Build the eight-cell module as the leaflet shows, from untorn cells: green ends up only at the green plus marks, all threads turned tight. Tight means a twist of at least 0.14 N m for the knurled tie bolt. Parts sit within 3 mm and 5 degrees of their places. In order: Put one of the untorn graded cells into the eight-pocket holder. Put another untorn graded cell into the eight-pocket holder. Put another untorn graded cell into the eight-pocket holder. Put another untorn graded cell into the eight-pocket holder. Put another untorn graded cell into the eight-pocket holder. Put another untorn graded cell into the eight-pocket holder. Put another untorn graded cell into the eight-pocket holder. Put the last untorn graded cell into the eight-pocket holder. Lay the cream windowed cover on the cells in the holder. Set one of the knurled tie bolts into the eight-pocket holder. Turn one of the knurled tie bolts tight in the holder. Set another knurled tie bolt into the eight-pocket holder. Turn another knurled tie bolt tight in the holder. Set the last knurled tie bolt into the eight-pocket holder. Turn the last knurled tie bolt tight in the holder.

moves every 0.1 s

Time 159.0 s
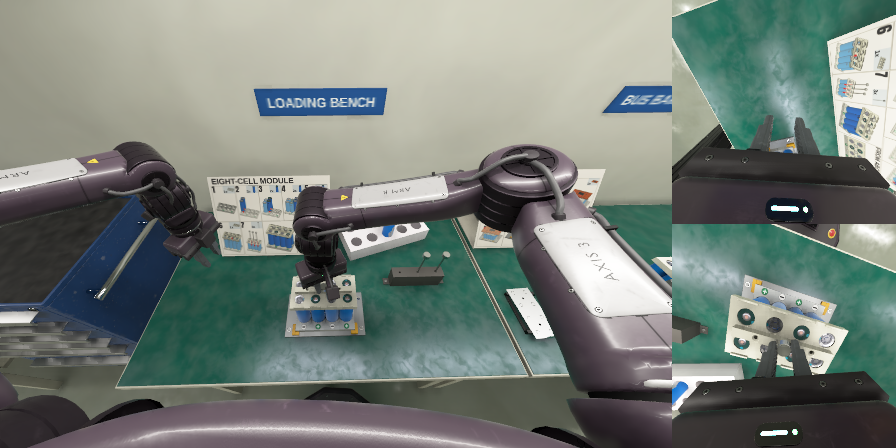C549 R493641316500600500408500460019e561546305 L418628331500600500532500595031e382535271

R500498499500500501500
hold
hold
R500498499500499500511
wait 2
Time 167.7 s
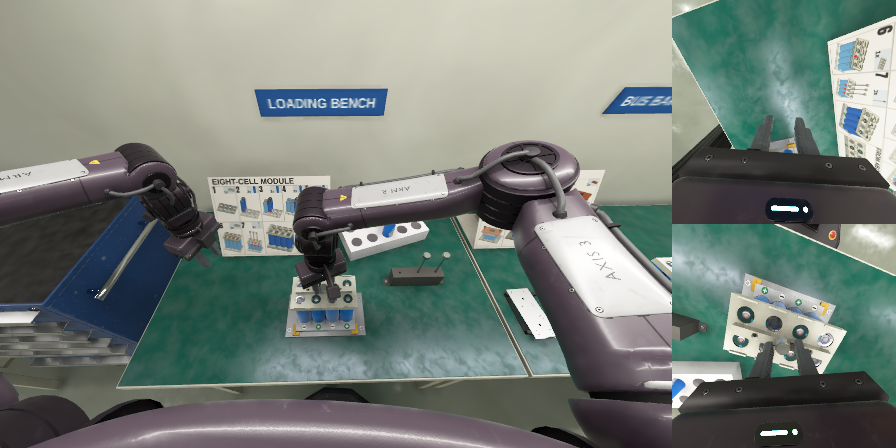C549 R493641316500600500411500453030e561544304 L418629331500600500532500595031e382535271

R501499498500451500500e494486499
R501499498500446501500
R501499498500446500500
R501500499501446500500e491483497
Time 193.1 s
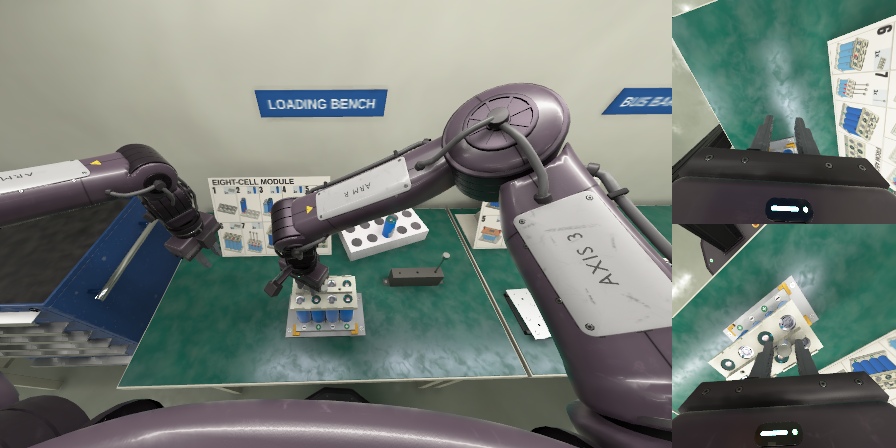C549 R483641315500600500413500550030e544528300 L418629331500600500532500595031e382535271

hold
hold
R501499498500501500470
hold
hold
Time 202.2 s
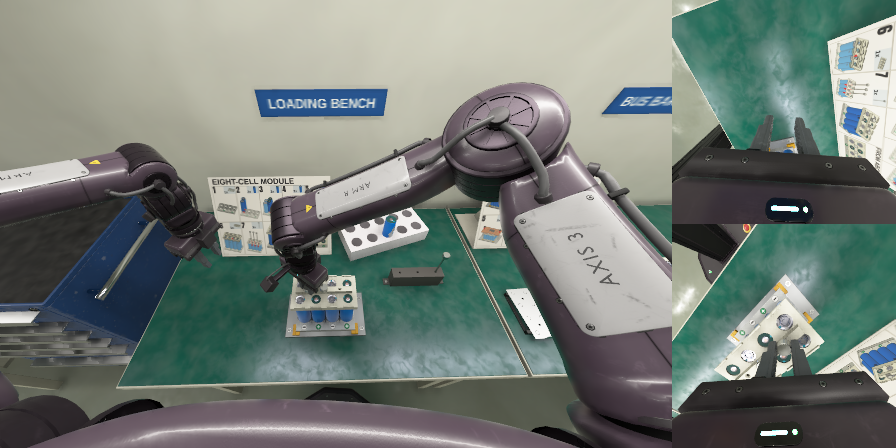C549 R483641316500600500427500568019e544529300 L418629331500600500532500595031e382535271

R500499499500553500500
R500499499500554501500
R500499499500554501500
R500499499500554501500
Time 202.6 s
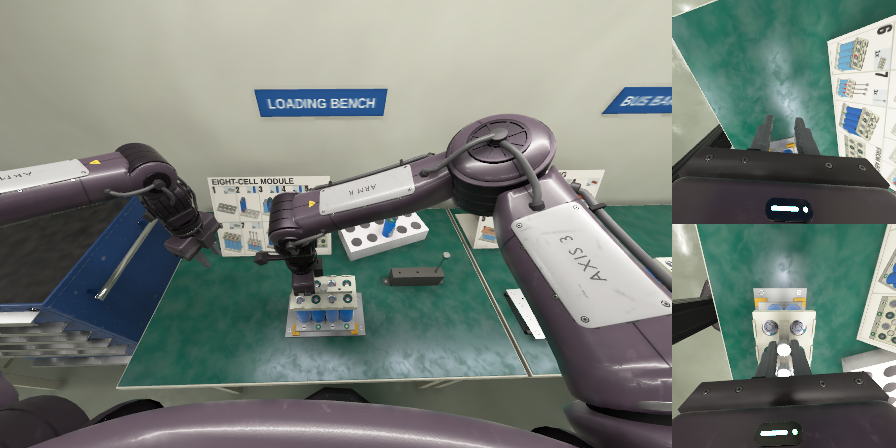C549 R483641315500600500499500600019e548537303 L418629331500600500532500595031e382535271

R500499499500554500500
R500499499500554500500
R500499499500554501500e501508501
R500499499500554501500e499502500
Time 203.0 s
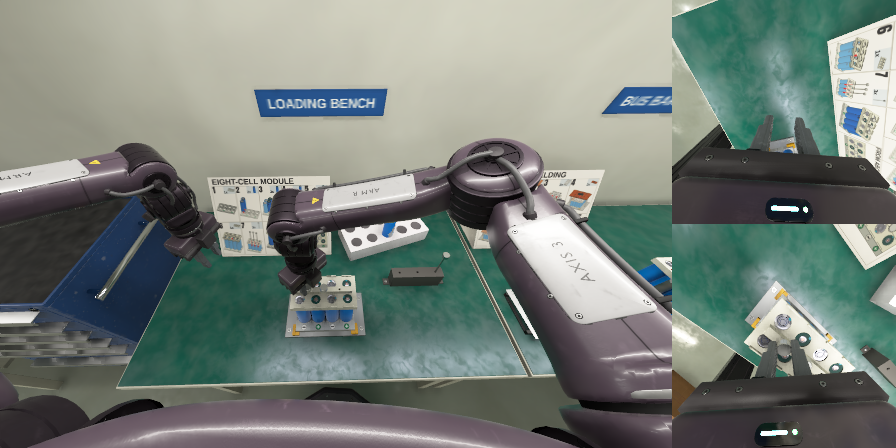C549 R483641316500600500573500568019e550543304 L418629331500600500532500595031e382535271

R500499499500554500500e499500500
R500499499500553500500e499501500
R500499499500554500500e499501500
R500499499500554500500e498503500
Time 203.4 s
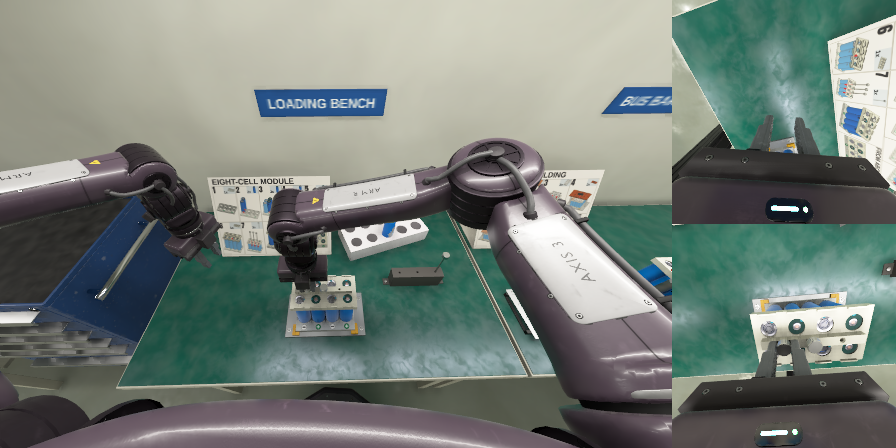C549 R483641316500600500600500493019e550543304 L418629331500600500532500595031e382535271

R501499499500554500500e499502500
R501499499500554500500e499500500
R500499499500554500500e498500500
R500499499500554500500e498500500
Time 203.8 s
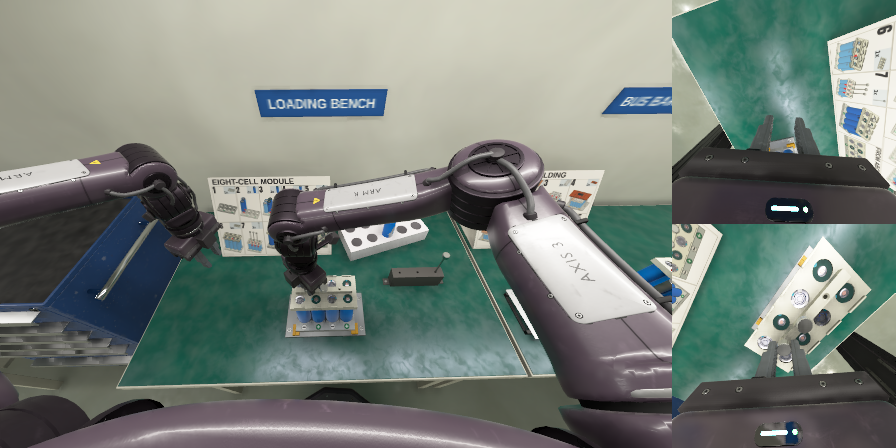C549 R483641316500600500562500422019e551544304 L418629331500600500532500595031e382535271

R500499499500554500500e498500500
R500499499500554500500e499500500
R500499499500554500500e496497499
R500499499500554500500e499499500
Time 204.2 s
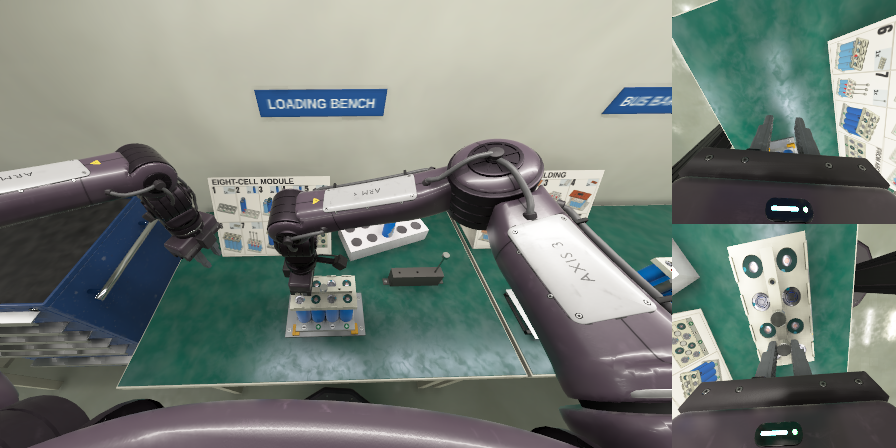C549 R483641316500600500495500400019e550543304 L418629331500600500532500595031e382535271

R500499499500553500500e498500500
R500499499500553500500
R500499499500554500500e501512501
R500499499500542501500
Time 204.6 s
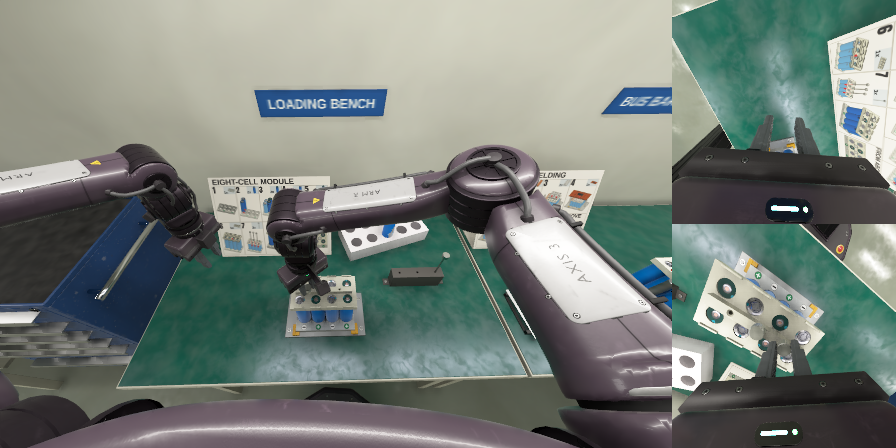C549 R483641316500600500417500444019e551546304 L418629331500600500532500595031e382535271

R500499499500520501500
hold
hold
R500499499500500501511
hold
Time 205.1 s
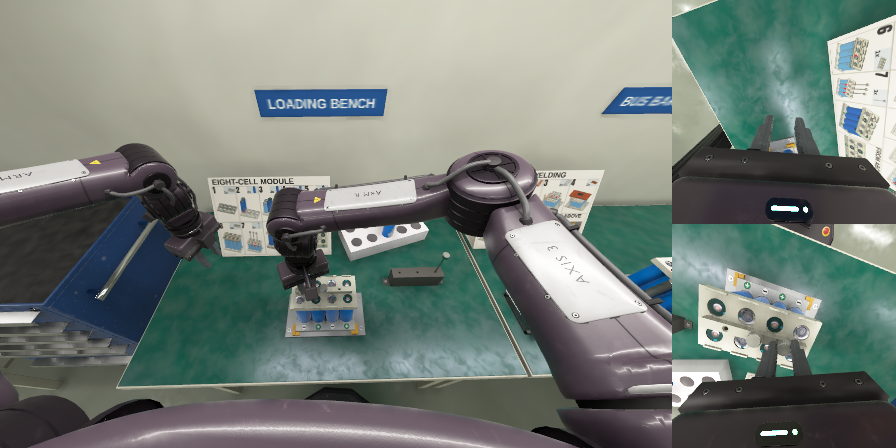C549 R483641316500600500409500460019e551548304 L418629331500600500532500595031e382535271

hold
hold
hold
hold
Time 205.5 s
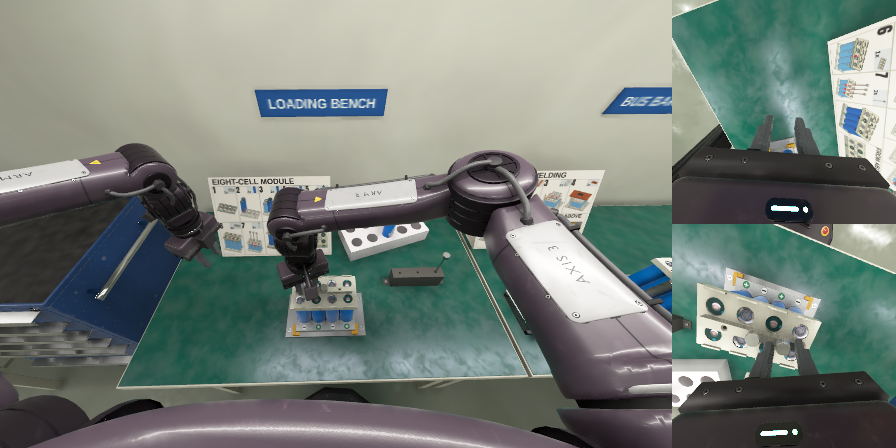C549 R483641316500600500409500459030e552548304 L418629331500600500532500595031e382535271

R502499498500496500500
R502499498500477500500
R501499499500456500500e495487499
R501500499500447500500
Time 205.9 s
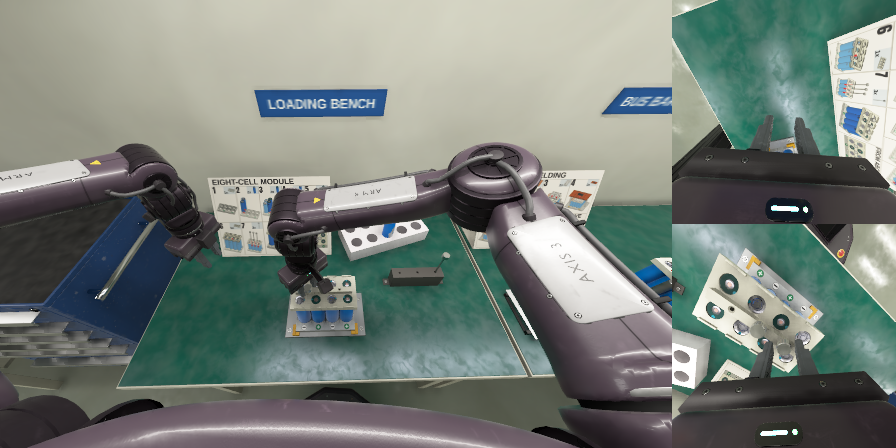C549 R483641316500600500435500424030e551545304 L418629331500600500532500595031e382535271

R501499499501446500500e491482497
R501499498501446500500
R501499498500447500500
R502499498500447500500
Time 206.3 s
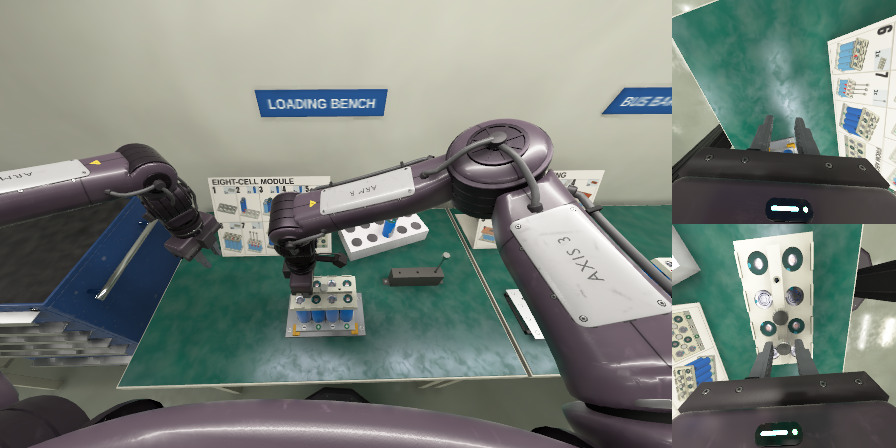C549 R483641316500600500512500401030e548538303 L418629331500600500532500595031e382535271

R502499499500446500500e491483495
R501499499500446500500
R501499499501446500500
R501499499500446500500e493491496
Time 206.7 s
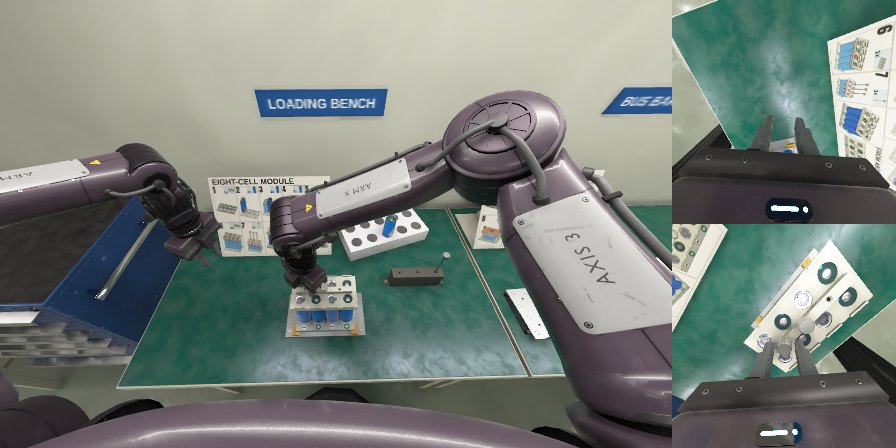C549 R483641316500600500581500441030e545530301 L418629331500600500532500595031e382535271

R501499499500446500500e496496498
R501500499500446501500e498501500
R502500499500447501500e499501500
R502499499500446500500e499501500
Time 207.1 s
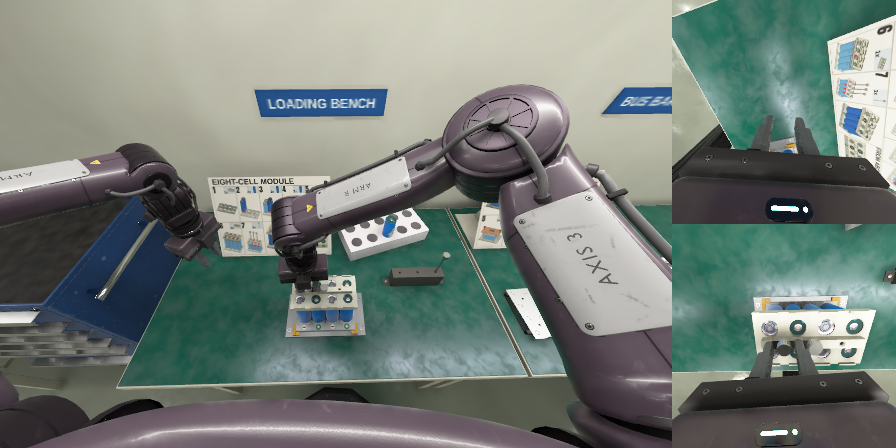C549 R483641316500600500598500519030e544529300 L418629331500600500532500595031e382535271

R501499499501446500500e499503501
R500499498501446500500e500503501
R501499498500446500500e498501500
R501499499500446500500e499501500
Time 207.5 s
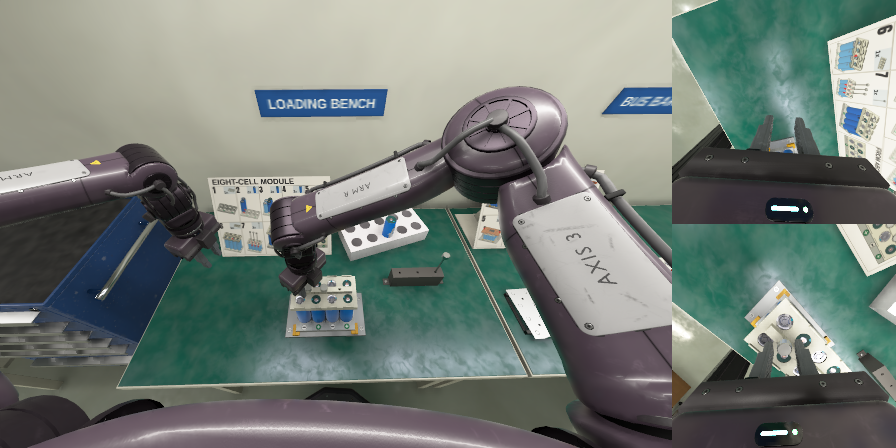C549 R483641316500600500552500585030e544529300 L418629331500600500532500595031e382535271

R501499499500447500500e499504501
R501500499500446500500
R501500499500446501500e497499499
R501499498500446500500e500503501
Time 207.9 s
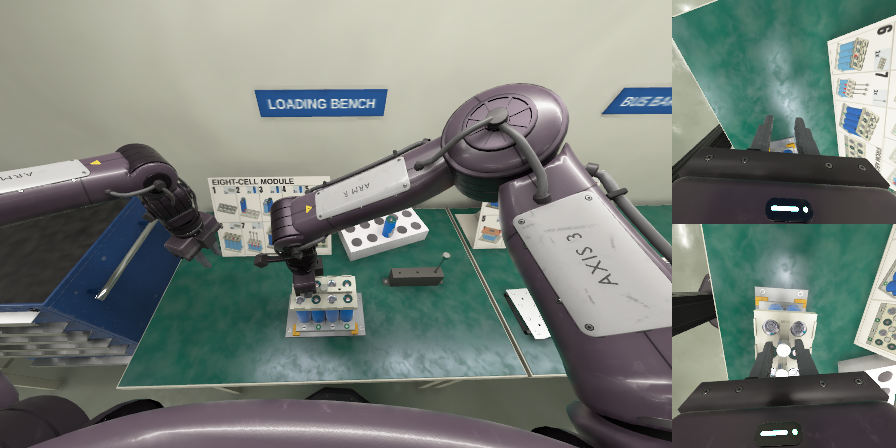C549 R483641316500600500473500596030e544528300 L418629331500600500532500595031e382535271

R501499498500446500500e499501500
R501499499500446500500e497499499
R502499499500450500500
R501499499500469500500
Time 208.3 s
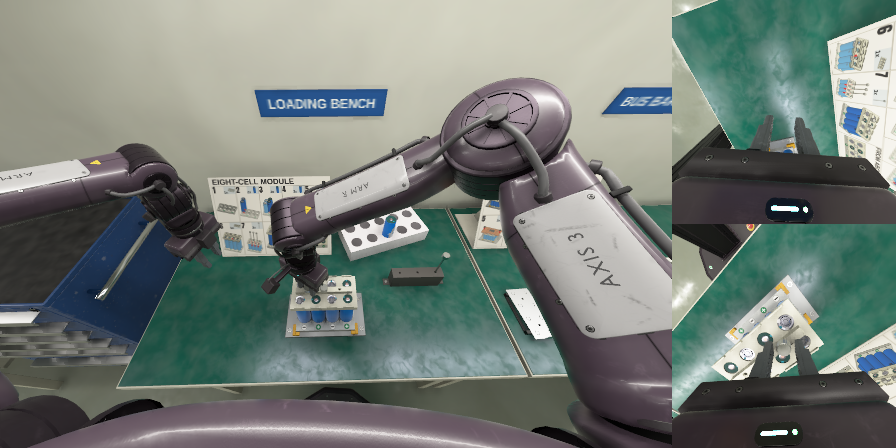C549 R483641316500600500414500551030e543527299 L418629331500600500532500595031e382535271

hold
hold
hold
R502500499500500500470
hold
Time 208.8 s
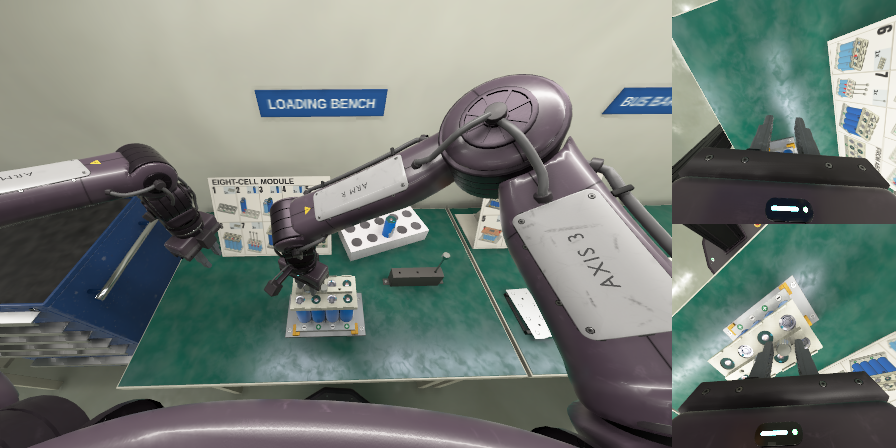C549 R483641316500600500412500548030e542526299 L418629331500600500532500595031e382535271

R501499499
hold
hold
hold
R501499499501512501500
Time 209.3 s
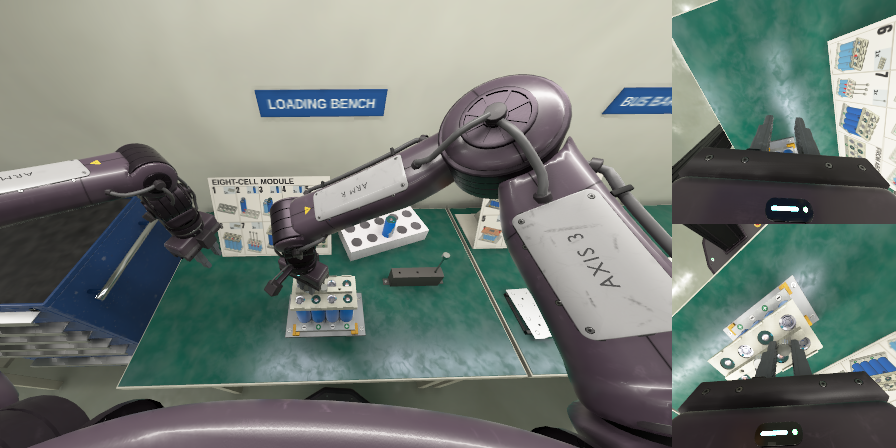C549 R483641316500600500412500548019e542527299 L418629331500600500532500595031e382535271

R500499499501534501500
R500499499500549500500
R500499499500554500500
R500499499500554501500
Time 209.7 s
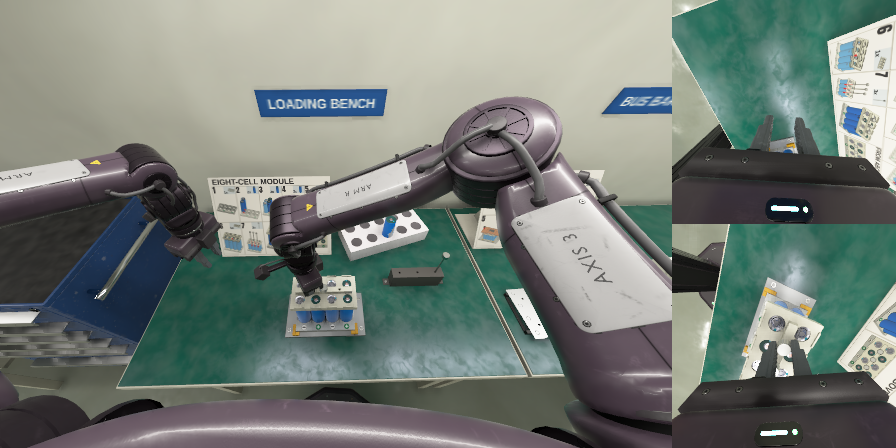C549 R483641316500600500459500591019e545533301 L418629331500600500532500595031e382535271

R500499499500554501500
R500499499500554501500
R500499499500554501500
R500499499500554500500
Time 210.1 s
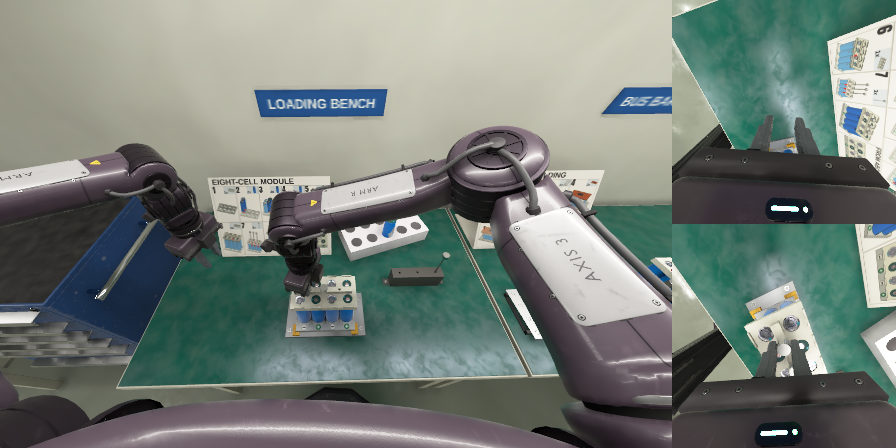C549 R483641316500600500530500595019e549541303 L418629331500600500532500595031e382535271

R500499499500554500500e504511502
R500499499500554501500e502506501
R500499499500554501500e500501500
R500499499500554500500e499501500
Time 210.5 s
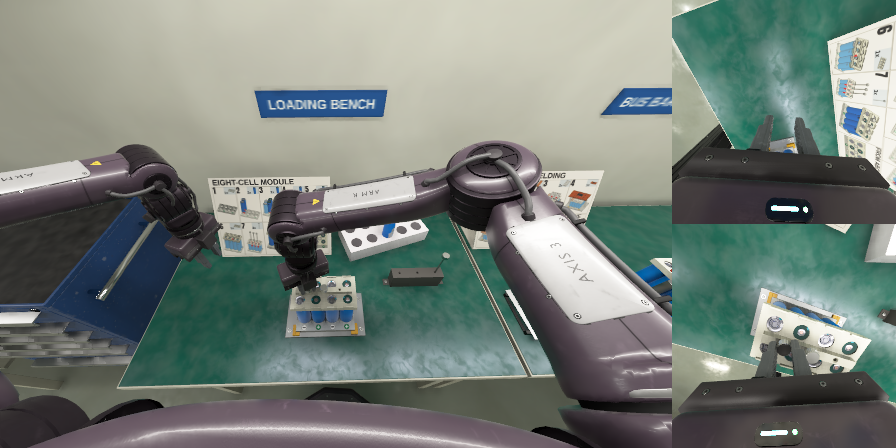C549 R483641316500600500594500533019e550544304 L418629331500600500532500595031e382535271

R500499499500553500500e499500500
R500499499500554500500e499499500
R500499499500554500500e499500500
R501498499500554500500e499501500
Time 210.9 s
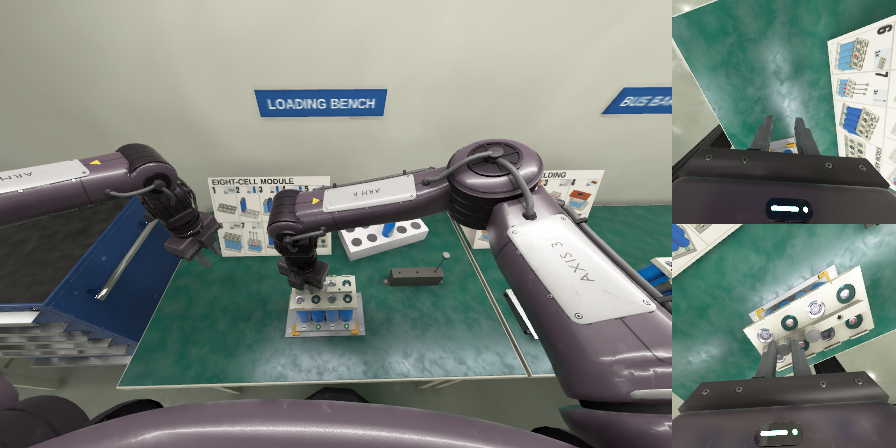C549 R483641316500600500588500453019e550544304 L418629331500600500532500595031e382535271

R501498499500554500500e499502500
R501498499500554500500e499500500
R501498499500554500500e499500500
R501498499500554500500e496498499
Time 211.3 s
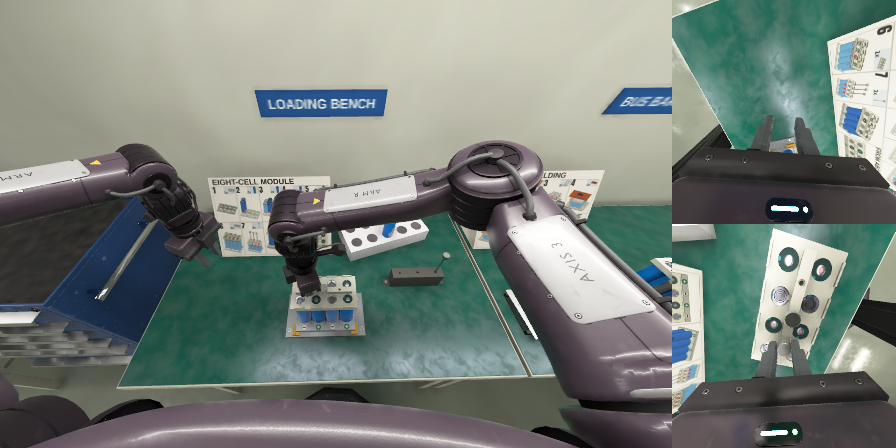C549 R483641316500600500526500403019e551544304 L418629331500600500532500595031e382535271

R500498499500554500500e498500500
R500498499500554500500e498501500
R501498499500554500500e496497499
R501498499500554500500e499501500
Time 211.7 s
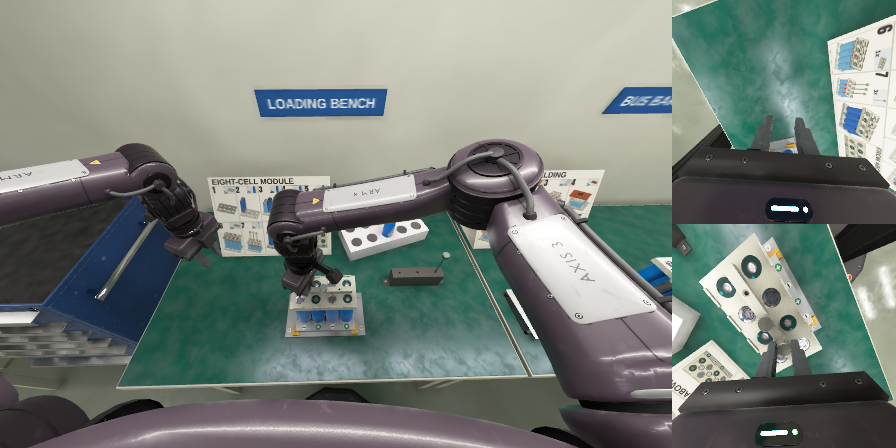C549 R483641316500600500447500416019e550543304 L418629331500600500532500595031e382535271

R500498499500554500500
R501498499500541500500
R501498499500520501500
hold
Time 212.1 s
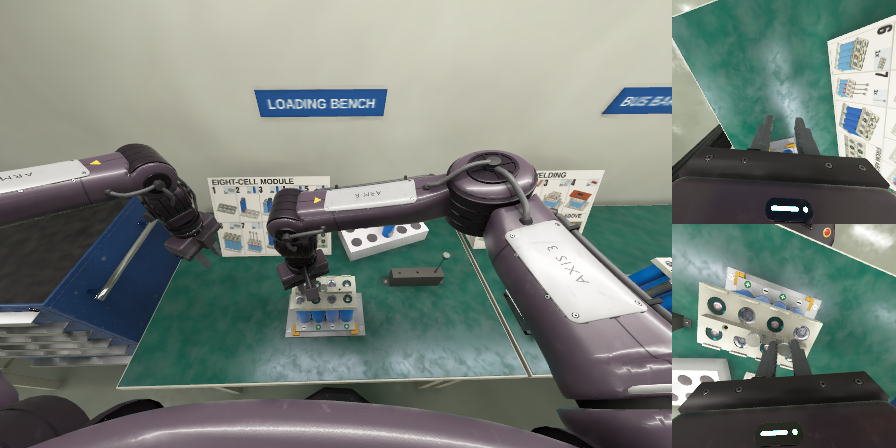C549 R483641315500600500409500459019e551548304 L418629331500600500532500595031e382535271

hold
hold
R500498499500500500511
hold
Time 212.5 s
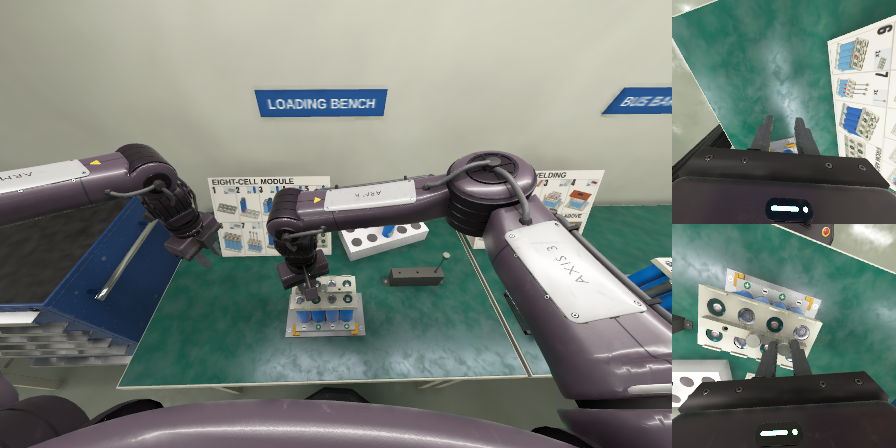C549 R483641316500600500409500460019e551548304 L418629331500600500532500595031e382535271

hold
hold
hold
hold
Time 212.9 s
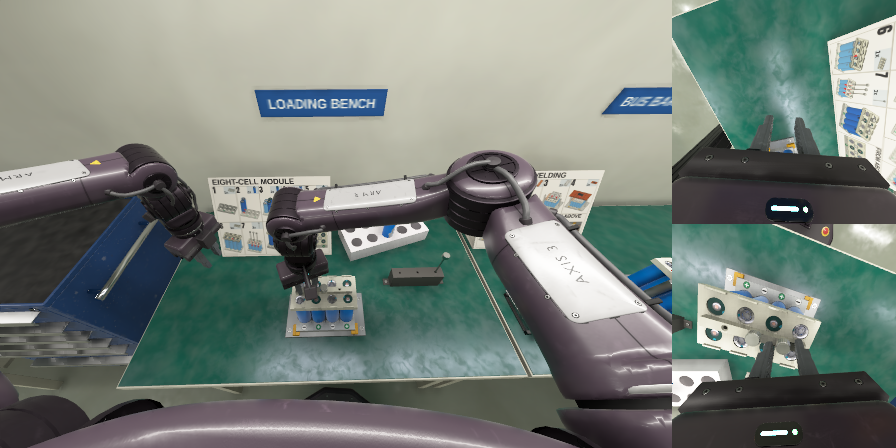C549 R483641316500600500409500459030e551548304 L418629331500600500532500595031e382535271

R502500498500487500500e499494500
R502500498500465500500
R502499498500451500500
R501499499500447500500e494484498
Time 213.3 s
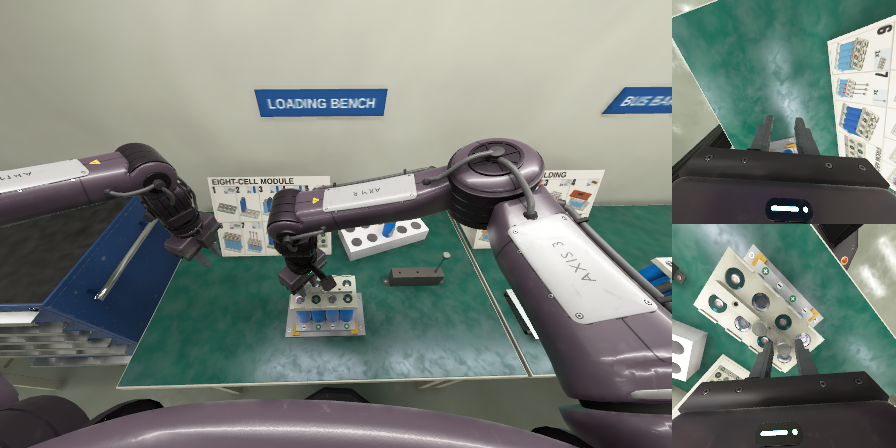C549 R483641315500600500443500418030e550544304 L418629331500600500532500595031e382535271

R501499499500446500500
R501499499500446500500e491482496
R501500498500446501500
R501499498500446501500
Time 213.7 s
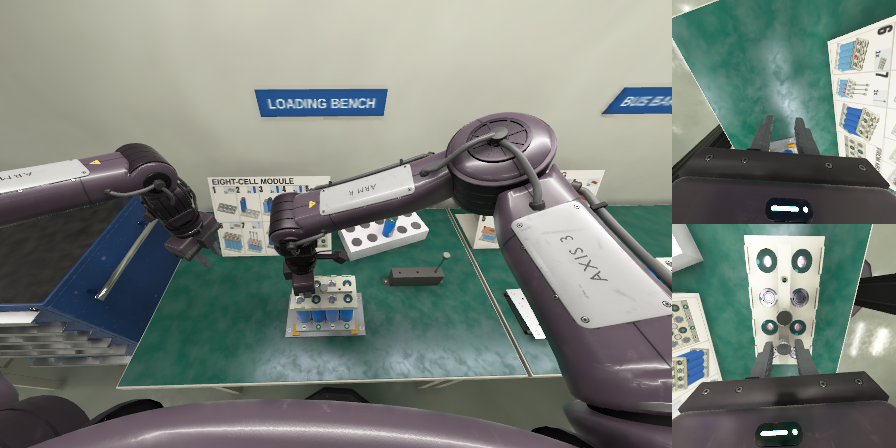C549 R483641315500600500522500403030e548536302 L418629331500600500532500595031e382535271

R501499499501446500500e489482494
R502499499501447500500
R501499498500447500500e492491496
R501499499500446500500e496499499
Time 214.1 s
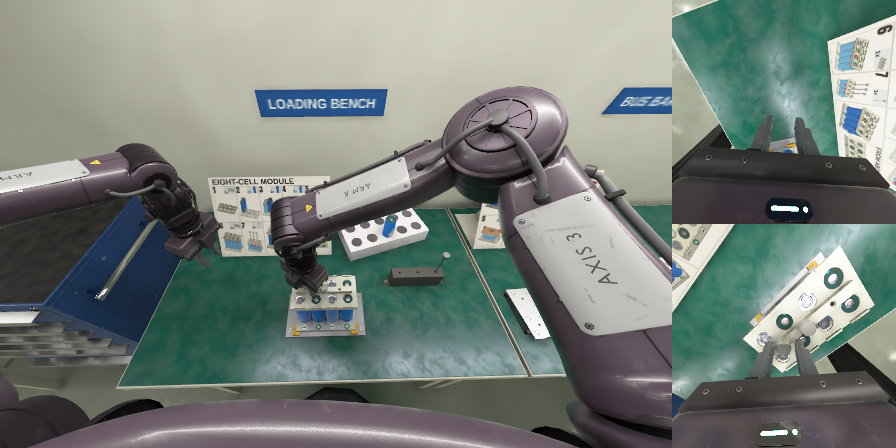C549 R483641316500600500581500441030e544529300 L418629331500600500532500595031e382535271

R501499500500446500500e498501500
R502500499500446500500e499501500
R501500498500446500500e499502500
R501499499501446501500e499501500
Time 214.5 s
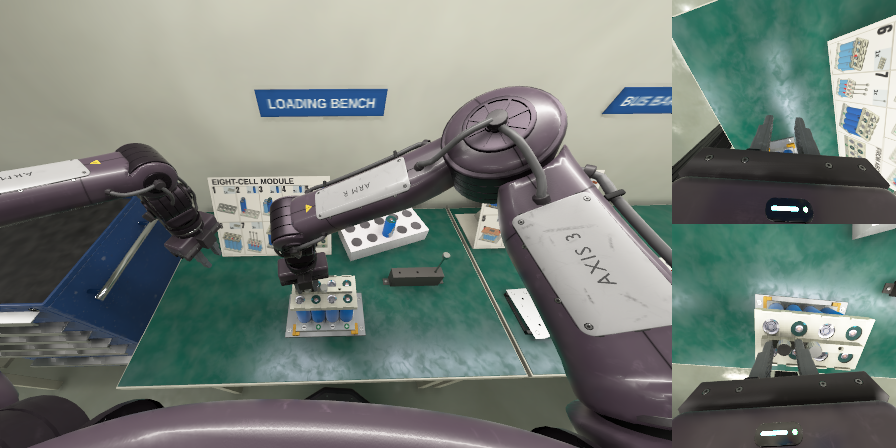C549 R483641315500600500595500530030e544529300 L418629331500600500532500595031e382535271

R501499499501446501500e499501500
R501499499500446500500e500503501
R501499499500446500500e499504501
R501499499500447500500e497499499
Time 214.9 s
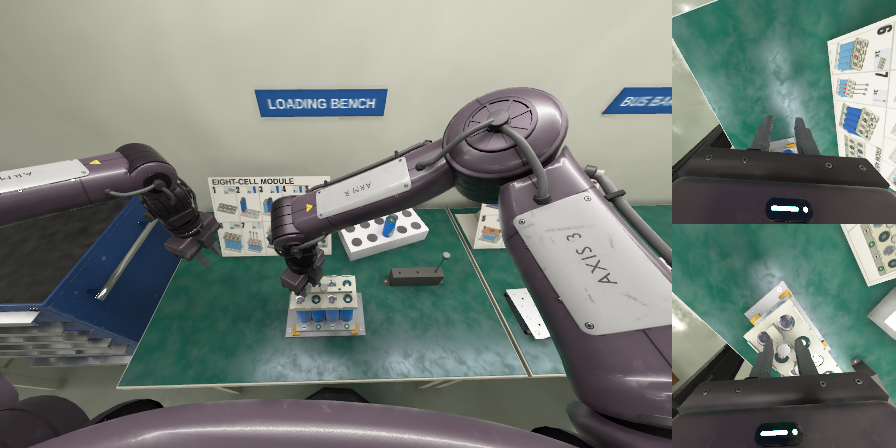C549 R483641316500600500552500585030e544529300 L418629331500600500532500595031e382535271

R501499498500446500500e496499499
R501499498500446500500e498501500
R501500499500446500500e498501500
R502500499501446500500e498501500
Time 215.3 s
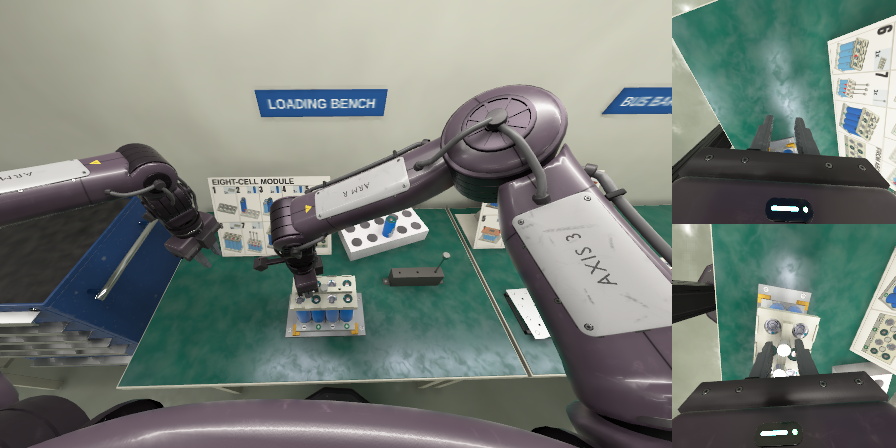C549 R483641316500600500463500593030e544529300 L418629331500600500532500595031e382535271

R502499499501446500500e500503501
R501499499500446500500
R501499499499459500500
R501499499500481500500
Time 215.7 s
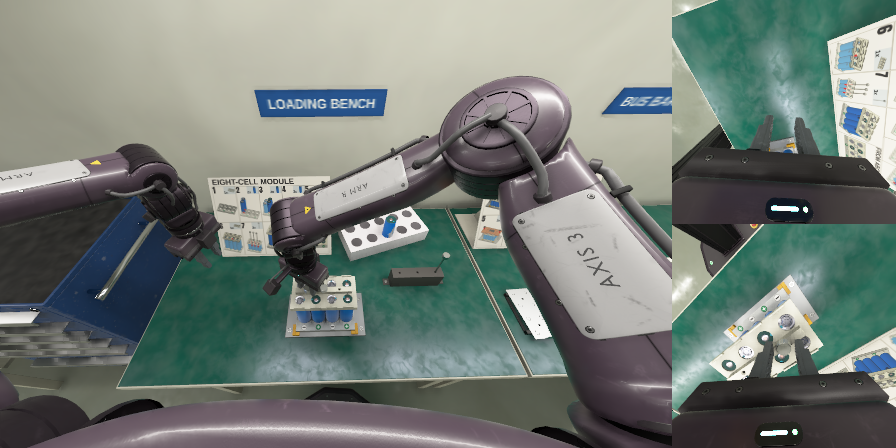C549 R483641316500600500413500550030e542527299 L418629331500600500532500595031e382535271

R501499498500495500500
hold
hold
R501500499500500501470
